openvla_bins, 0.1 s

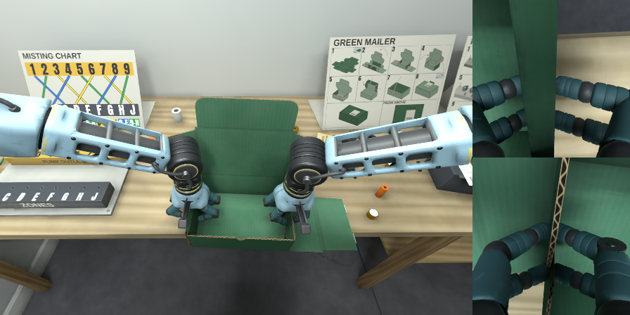R 125 144 579, -1 62 78, -100 5 -5, 0, tips 18 -8 131, 19 7 127, -19 7 109, -19 -7 110. L -108 147 601, -4 66 75, -100 -6 0, 11, tips 19 9 105, 19 -19 112, -19 -19 112, -19 7 103. Base. Head 0 48. Camera 560, 0 -66 -75

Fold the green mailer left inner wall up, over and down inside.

128 128 128 128 128 128 0 128 128 128 128 128 128 128 128 128 128 128 128 128 128 128 128 128 128 0 128 128 127 128 129 127 128 129 127 128 127 127 128 128 128 128 128
